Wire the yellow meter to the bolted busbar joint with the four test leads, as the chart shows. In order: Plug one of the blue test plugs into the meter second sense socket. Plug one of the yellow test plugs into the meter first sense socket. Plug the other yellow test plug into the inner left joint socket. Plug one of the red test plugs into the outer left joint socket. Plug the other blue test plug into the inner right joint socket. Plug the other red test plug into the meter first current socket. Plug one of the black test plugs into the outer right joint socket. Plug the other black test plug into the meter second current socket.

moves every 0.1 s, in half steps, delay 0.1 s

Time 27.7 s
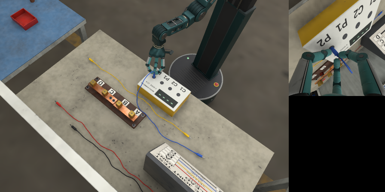C562 R525775435490575435485434426024t500475652i515509647m485509647e580721500

Ri502501503m498501503
Ri498499503m501499503
Ri496498503m502499503
Ri497499502m502499502
hold
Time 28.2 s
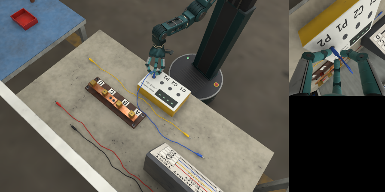C562 R525775435490575435485434426025t500475652i516509652m484509652e580721500

hold
hold
R503484510
R504466522
R505444532
R505432536
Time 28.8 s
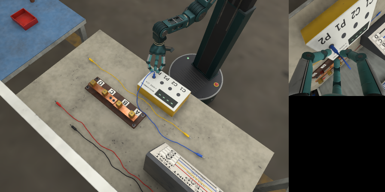C562 R526769439490575435485434426024t500475652i515509652m485509652e582723502

R498434524496500504500
R487450507491500511500
R475462494483500517500
R465470487480500522500
R460474481476502526500
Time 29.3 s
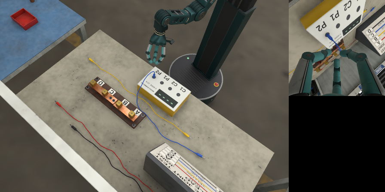C562 R521756440482567428493426433024t500475652i515509652m485509652e582725506

R460474479472502526500
R464472477472502528500
R466470473472504528500
R473468464470506525500
R482466455469506519500
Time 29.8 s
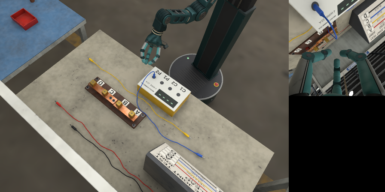C562 R512748433467541415511412454024t500475652i515509652m485509652e585728509

R509474439476506504500
R538486425487504485500
R559500431500502472500
R566512448511500467500
R569520466517498464500
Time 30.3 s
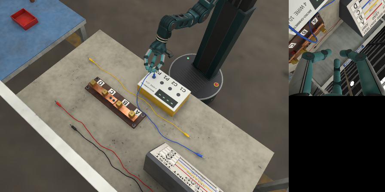C562 R521745417468538413498408460024t500475652i515509652m485509652e587726502

R568522478519498466500
R567528490521500468500
R564528497520500470500
R560534501516500473500
R553540506510502475500
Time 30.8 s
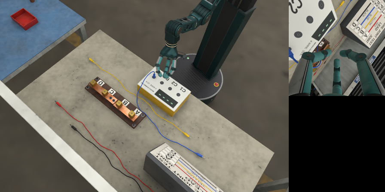C562 R538753414482559421473420446024t500475652i515509652m485509652e588723496

R537542509503504482500
R521538508495506488500
R508524505
R502508504498502498500
hold
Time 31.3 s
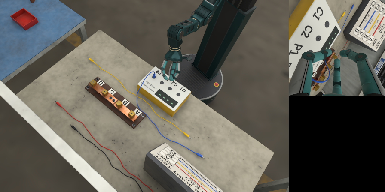C562 R544760416485560422464423448024t500475652i515509652m485509652e591726499

R500500500
hold
B505500501
B515500504
B527500507
B537500510
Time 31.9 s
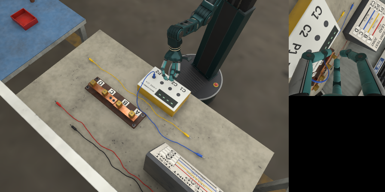C562 R543760414485560421465422448024t500475652i515509652m485509652e587727495

B546501513
B555501516
B562501517
B566501517
B569501519
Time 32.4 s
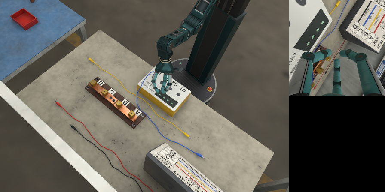C562 R529760391489560421467423446024t500475652i515509652m485509652e568727473

B571501519
B570501519
B568501518
B564501517
B558501516
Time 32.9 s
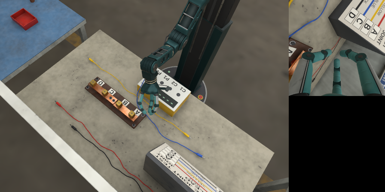C562 R512761360494560420471423444024t500475652i515509652m485509652e546726446

B550501514
B541501511
B531500507
B520500504
B509500502
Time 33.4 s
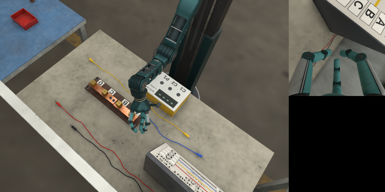C562 R503761340498560420473423442024t500475652i515509652m485509652e535726430

hold
hold
hold
hold
hold
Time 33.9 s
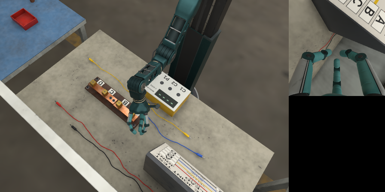C562 R503760340498560420473423442024t500475652i515509652m485509652e535727429

hold
hold
hold
R511502511500506494500
R522506518501510486500
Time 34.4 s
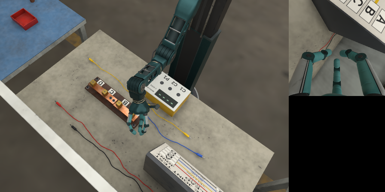C562 R503760340498560420473423443024t500475652i515509652m485509652e535727430

R536510525502516480500
R544506526504520476500
R558506525506522473500
R564502519506524471500
R571502512508526471500
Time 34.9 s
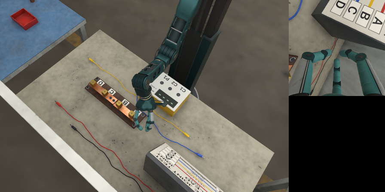C562 R514762346497563423449432447024t500475652i515509652m485509652e541732436

R573500506510526473500
R574498500510526473500
R576498496510526473500
R576500494512526475500
R576500492514526475500
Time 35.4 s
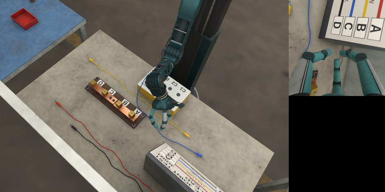C562 R533762347495571430423452457024t500475652i515509652m485509652e549735437

R574502492514526475500
R570502492514526475500
R566506495514524473500
R562508497514524473500
R558510499516524473500
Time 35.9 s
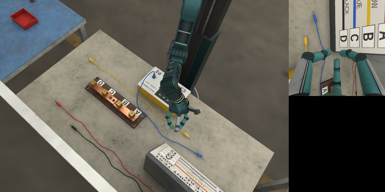C562 R552763346497581441407476472024t500475652i515509652m485509652e554735435

R552512502516524473500
R546514502516522473500
R541518505516522473500
R533520505516522473500
R529520508516522473500
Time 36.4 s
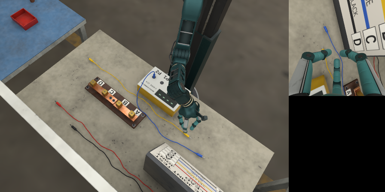C562 R564767347506588453400502492024t500475652i515509652m485509652e556735435

R523522510514522473500
R515524513514522473500
R507526513514524473500
R503526514514524473500
R497528514514524473500
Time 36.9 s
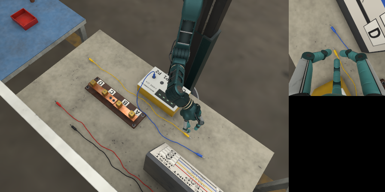C562 R569774350519591463404526514024t500475652i515509652m485509652e556736438

R493530515514524473500
R487532517512524473500
R483532517510524473500
R477534518508526473500
R477534518506524475500
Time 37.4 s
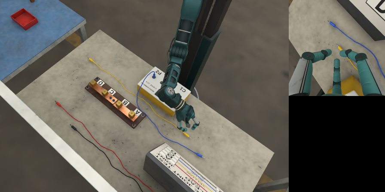C562 R567781354534588467419545537024t500475652i515509652m485509652e554738443

R479532518506522479500
R481532514505520484500
R487532507503516488500
R492532503501512492500
R496520502
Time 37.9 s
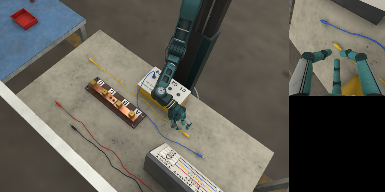C562 R562790357542583464435555553024t500475652i515509652m485509652e553739447

R500508502500502498500
hold
R500500500
R502502498
R507514491
